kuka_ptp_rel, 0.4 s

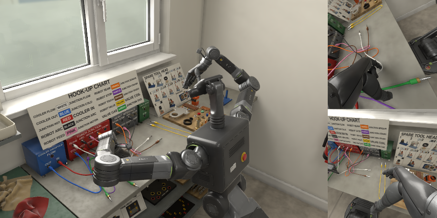R joints 143 72 -88 101 -58 95 -121, 396 -281 332, -27 55 -79, 94 -3 -34, 96, tips 15 -12 123, 21 106 124, 4 106 125, -13 107 122, -28 104 102. L joints 128 63 -125 111 -61 62 144, 416 254 28, -19 20 -96, -24 94 24, 53, tips 15 0 124, 14 -94 126, 6 -44 75, -10 -40 66, -21 -39 60. Torso joints 169. Base. Camera -433 986 974, 56 -68 -47, -77 -64 2

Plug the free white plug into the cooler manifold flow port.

R: PTP_REL {A1 0.16, A2 0.18, A3 0.11, A4 0.21, A5 0.08, A6 0.12, A7 0.12}
L: PTP_REL {A1 3.02, A2 8.23, A3 -0.83, A4 10.05, A5 -4.61, A6 1.93, A7 4.43}
L: GRIP(53.1)
L: SET_index({index_x 0.9, index_y 0.4, index_z -0.6})
SET_base({forward 0.3, left 0.1, turn_left -0.01})
